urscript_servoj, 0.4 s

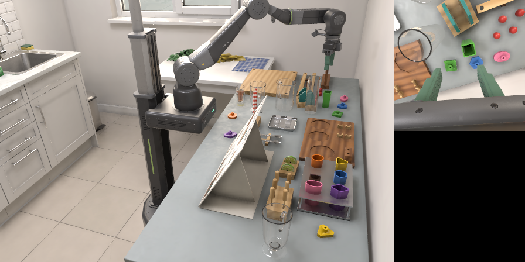R joints -29 58 35 0 86 44, 700 283 1086, 0 0 -100, 25 97 0, 56. Torso joints 532. Base. Camera 693 -1446 1685, -33 80 -50, 94 35 -6
servoj([-0.5095, 1.0138, 0.6169, -0.0004, 1.5089, 0.7662])
rq_move(126)
set_torso([0.532])
set_base([0.000, 0.000, 0.0000])

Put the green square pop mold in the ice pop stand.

servoj([-0.5231, 1.0998, 0.6359, -0.0013, 1.4070, 0.6777])
set_base([0.000, 0.000, 0.0001])
